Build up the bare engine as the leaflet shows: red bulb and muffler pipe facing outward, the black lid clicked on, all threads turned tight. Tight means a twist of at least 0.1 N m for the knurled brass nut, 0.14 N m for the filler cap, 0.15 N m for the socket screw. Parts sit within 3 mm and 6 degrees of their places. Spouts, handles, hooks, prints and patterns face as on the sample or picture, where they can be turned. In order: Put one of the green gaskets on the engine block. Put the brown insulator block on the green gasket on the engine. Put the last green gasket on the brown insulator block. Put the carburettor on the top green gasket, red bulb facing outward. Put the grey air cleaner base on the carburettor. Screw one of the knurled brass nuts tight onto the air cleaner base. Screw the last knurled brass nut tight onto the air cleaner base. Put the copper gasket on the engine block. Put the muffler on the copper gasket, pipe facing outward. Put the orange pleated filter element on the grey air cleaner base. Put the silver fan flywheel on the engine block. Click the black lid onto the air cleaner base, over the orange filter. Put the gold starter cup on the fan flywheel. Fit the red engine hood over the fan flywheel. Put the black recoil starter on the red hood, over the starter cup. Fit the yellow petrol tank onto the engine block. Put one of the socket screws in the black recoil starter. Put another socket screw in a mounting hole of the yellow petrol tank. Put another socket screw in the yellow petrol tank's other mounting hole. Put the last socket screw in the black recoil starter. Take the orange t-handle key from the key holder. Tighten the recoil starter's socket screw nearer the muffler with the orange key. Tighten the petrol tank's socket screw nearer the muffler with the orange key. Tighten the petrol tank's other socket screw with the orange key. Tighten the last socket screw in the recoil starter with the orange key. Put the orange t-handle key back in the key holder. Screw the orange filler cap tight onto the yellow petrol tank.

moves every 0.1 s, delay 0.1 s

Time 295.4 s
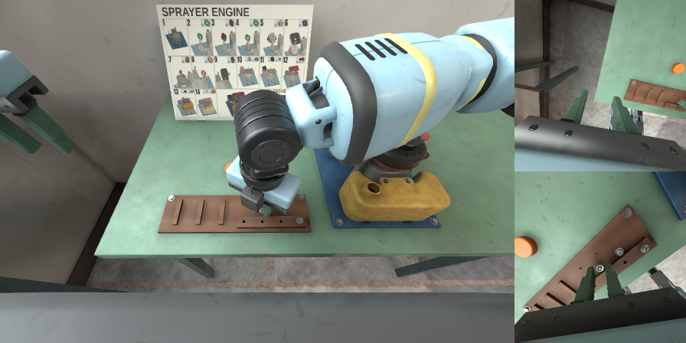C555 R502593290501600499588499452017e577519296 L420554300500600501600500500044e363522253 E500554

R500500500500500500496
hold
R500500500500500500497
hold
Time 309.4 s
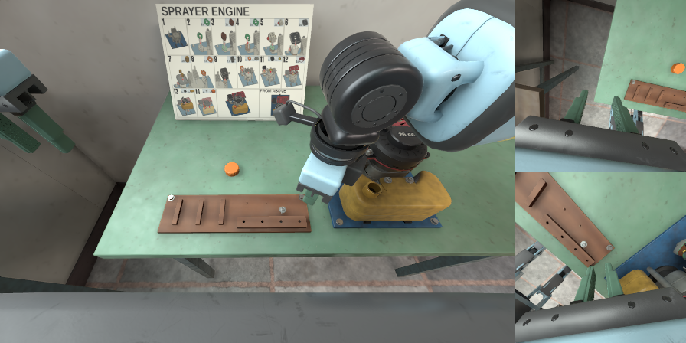C555 R523581291501600500544500590019e600523289 L420553300500600501600500500044e363521253 E500554

R483513498500493501500
R493506500500497501500
R498502499
hold
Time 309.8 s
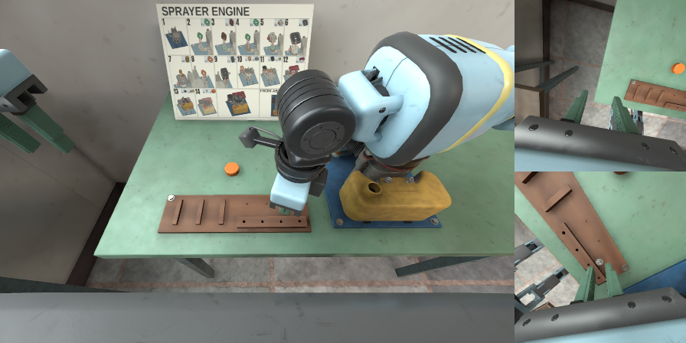C555 R514587290501600499532500595019e591527294 L420553300500600501600500500044e363521253 E500554

R500499500
hold
hold
R500508500e501500500
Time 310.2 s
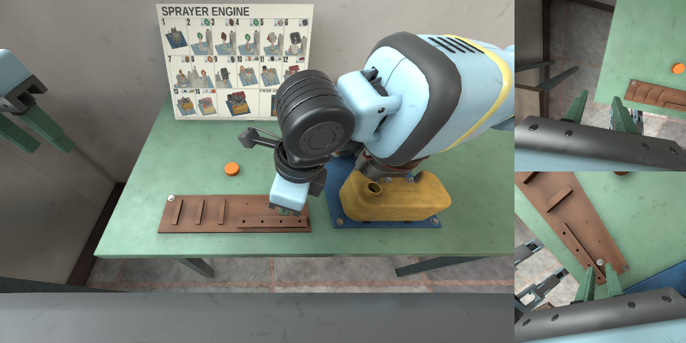C555 R514587290501600499532500595019e591527294 L420553300500600501600500500044e363521253 E500554

R500515501
R500514500
R500509500
hold
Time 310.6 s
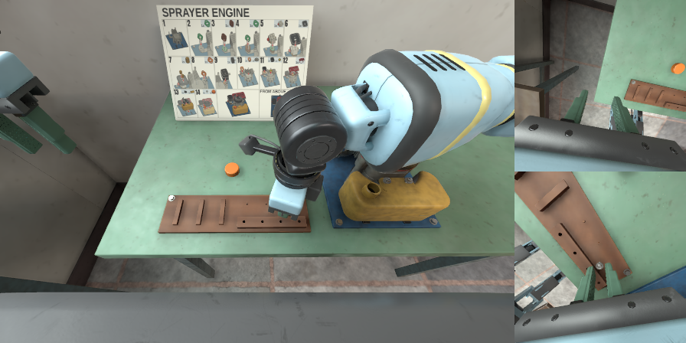C555 R514592290501600499532500595019e591529294 L420554301500600501600500500044e363522253 E500554

hold
R500500500500500500493
hold
R500500500500500500496
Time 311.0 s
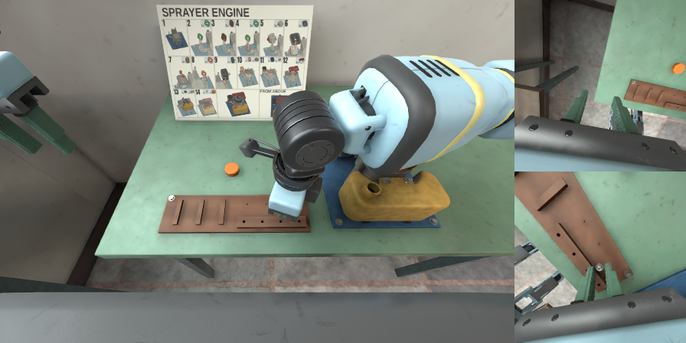C555 R514593290501600499532500595012e590529294 L420554301500600501600500500044e363522253 E500554

hold
R500499500500500500497
hold
R500500500
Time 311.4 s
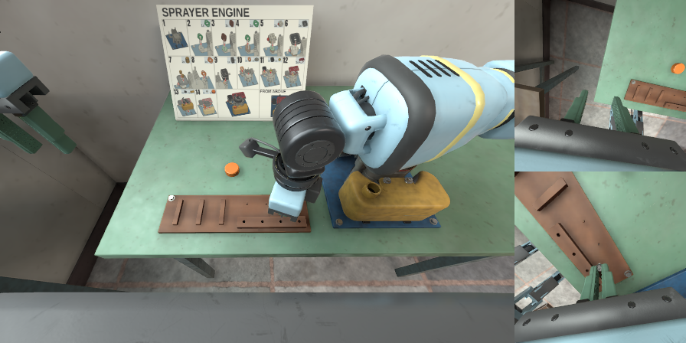C555 R514593290501600499532500595007e590529294 L420554301500600501600500500044e363522253 E500554

hold
hold
R501490500
R505479501
R517471505500499500500
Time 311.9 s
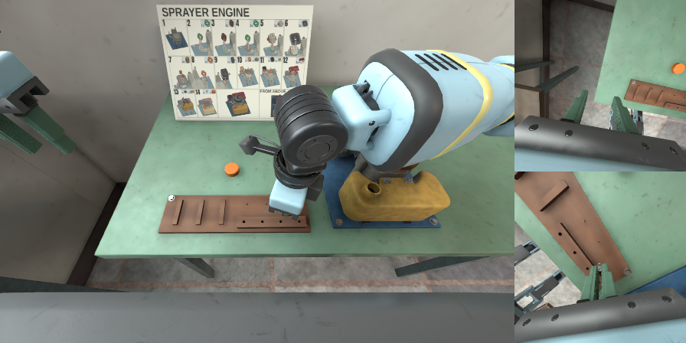C555 R514590290501600500532500595007e591529294 L420554301500600501600500500044e363522253 E500554

R529469508500498500500
R537470510500497500500
R540472511500497500500
R540473511500498500500e534491476
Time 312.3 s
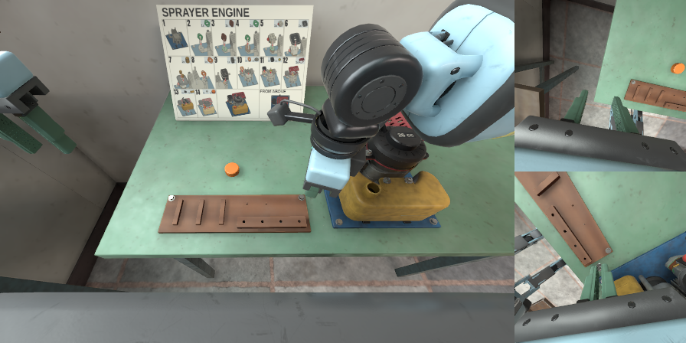C555 R527577294501600500529500596007e602523288 L420554301500600501600500500044e363522253 E500554

R540473511500498500500e530489475
R540472511500498500500
R540472511500498500500
R540474511500497499500
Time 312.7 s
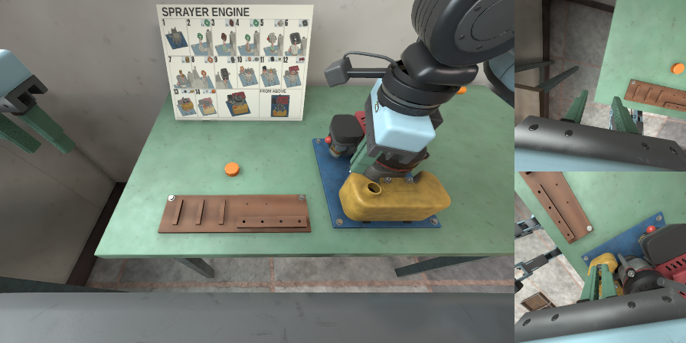C555 R545565299500600500526500597007e616519277 L420553301500600501600500500044e363522253 E500554

R540474512500497499500
R541476512500498499500
R543480512500498500500
R545490512500497500500e516502479
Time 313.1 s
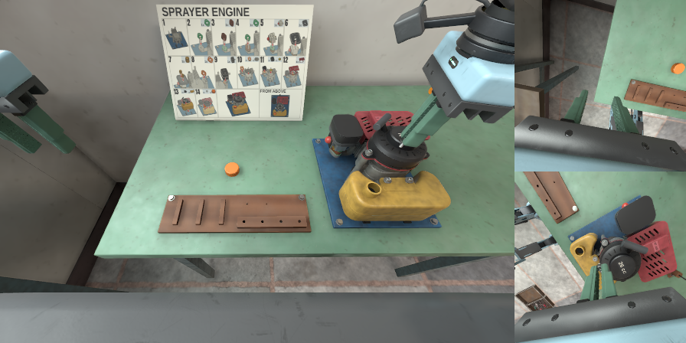C555 R563554304501600499522500598007e625519268 L420553300500600501600500500044e363522253 E500554

R545502512500497499500
R537519511500498499500
R527532508
R514529505500499499500
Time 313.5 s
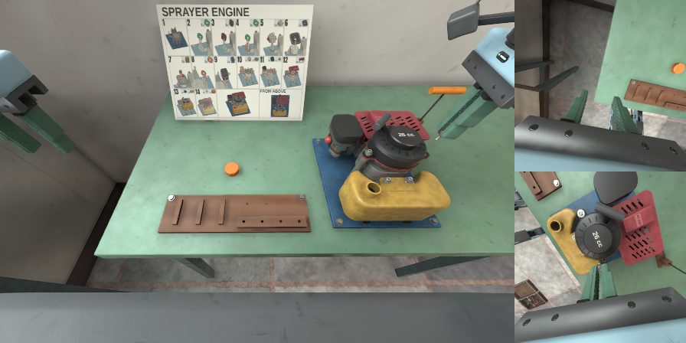C555 R580557310501600499518501598007e632523259 L420553300500600501600500500044e363522253 E500554

R504520502
R499510500
hold
R500500500
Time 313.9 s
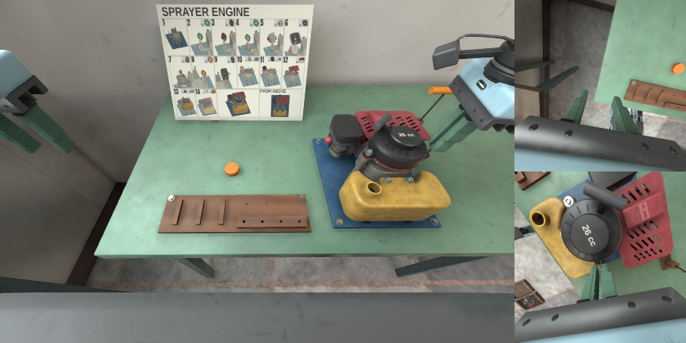C555 R582565310501600499517501598007e635527257 L420553300500600501600500500044e363522253 E500554

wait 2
R500501500
R500503500
R500505500
R500505500
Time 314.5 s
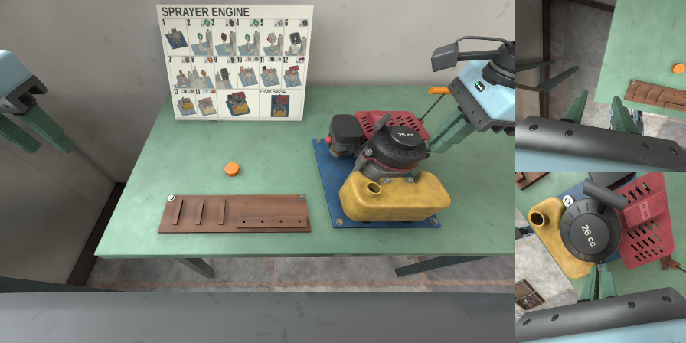C555 R582566310501600499517501598007e635527257 L420553300500600501600500500044e363522253 E500554

R500505500
R500505500
R500505500
R500504500
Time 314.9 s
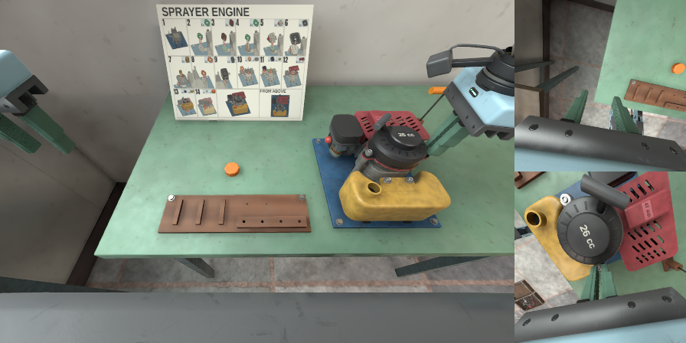C555 R582568310501600499517501598007e635528257 L420553300500600501600500500044e363522253 E500554

hold
R500499500
hold
hold
hold
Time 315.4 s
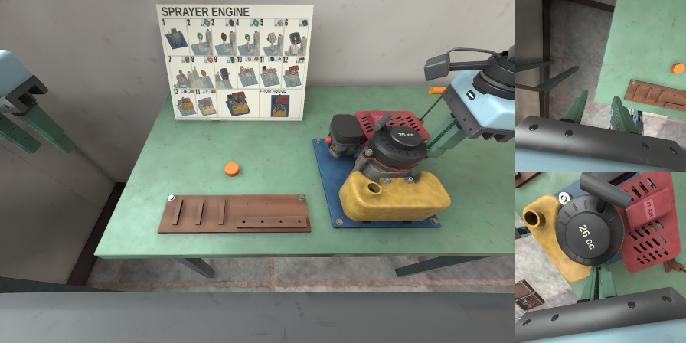C555 R582569310501600499517501598007e635529257 L420553300500600501600500500044e363522253 E500554

hold
hold
R500501500500500500507
hold
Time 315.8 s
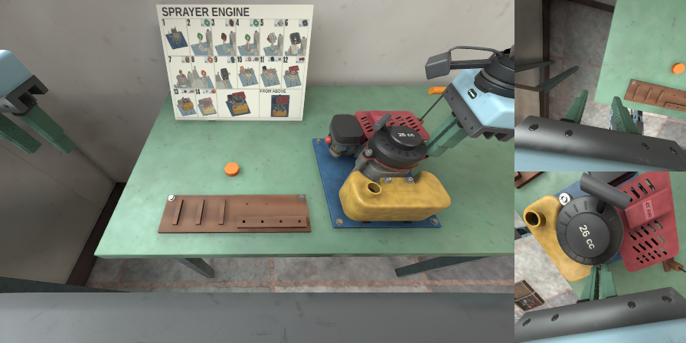C555 R582568310501600499517501598007e635529257 L420553300500600501600500500044e363522253 E500554

hold
R500500500
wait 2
R500490500
R502480502
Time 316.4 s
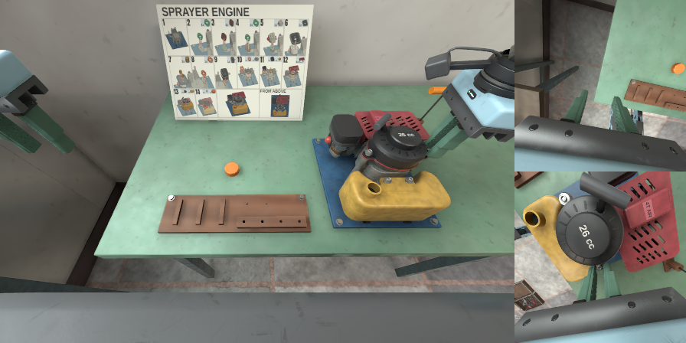C555 R582568310501600499517501598014e635529257 L420553300500600501600500500044e363522253 E500554

R509478513500498500500
R517482527501496500500
R523489535500496500500
R525495538500495500500
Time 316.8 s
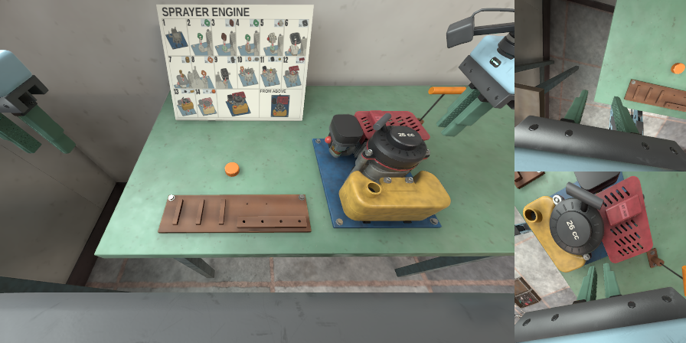C555 R587559318501600500514500599014e633526259 L420553300500600501600500500044e363522253 E500554

R526498539500495500500e489497515
R526498540501495500514e487493516
R526498540501495500500
R526498539501495499500
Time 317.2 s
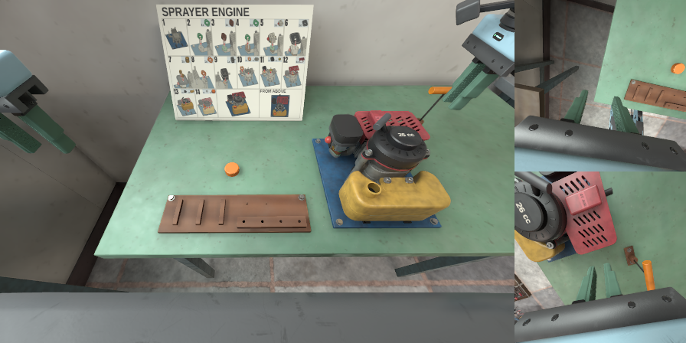C555 R598558335500600499506501600023e628525266 L420553300500600501600500500044e363522253 E500554

R526499539501495499500
R524499538501495500500
R518499529500496500500
R512500517500497499500
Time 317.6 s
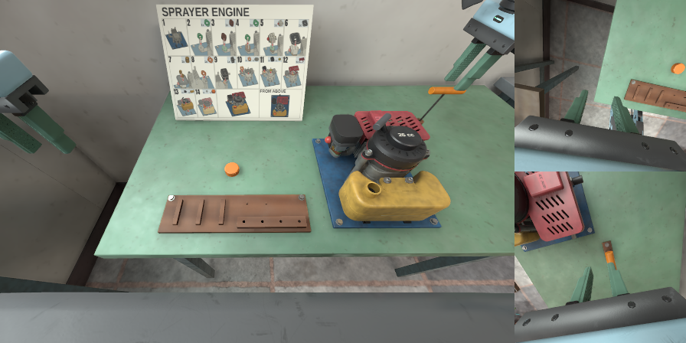C555 R608557352500600499499501600028e618523277 L420554300500600501600500500044e363522253 E500554

R506500508
R502500503501500499500
hold
hold
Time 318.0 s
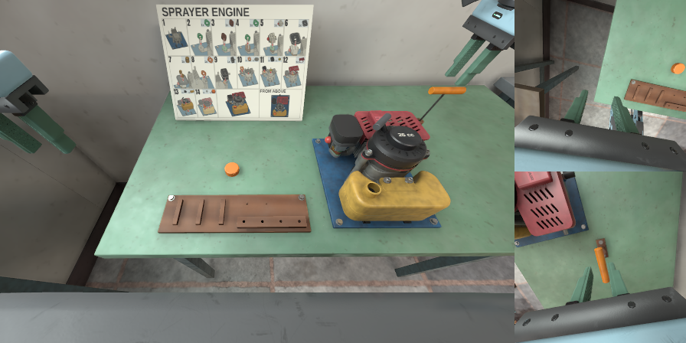C555 R610557355501600499497501600028e613522281 L420554300500600501600500500044e363522253 E500554

R504505502502500500500
R507510503
R505515503502500500500
R501517502
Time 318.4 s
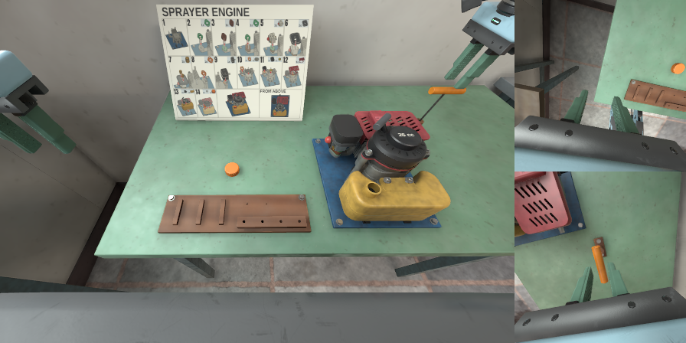C555 R612560356501600501497499600028e614523280 L420554300500600501600500500044e363522253 E500554

R500517500
R500517500
R500517500
R500516500
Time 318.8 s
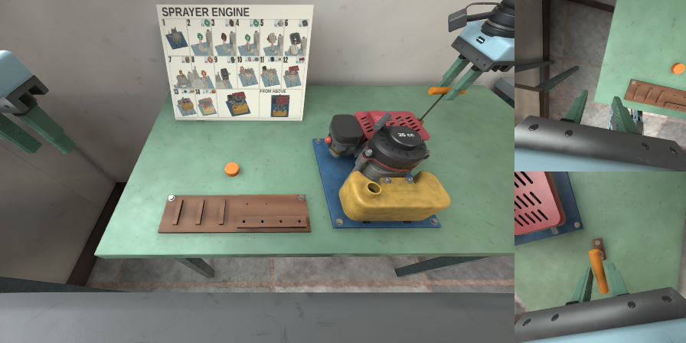C555 R612568356501600502497498600028e616527279 L420554300500600501600500500044e363522253 E500554

R501510500
hold
R500500500
R500500500500500500472
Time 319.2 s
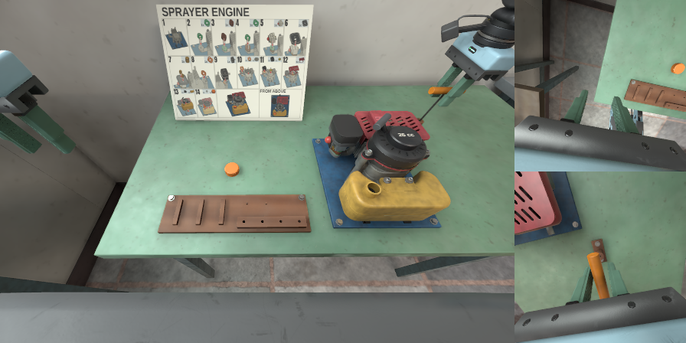C555 R612571356501600502497498600028e617529279 L420554300500600501600500500044e363522253 E500554

hold
hold
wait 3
R500496500
R500492499e498492501 Le500500500
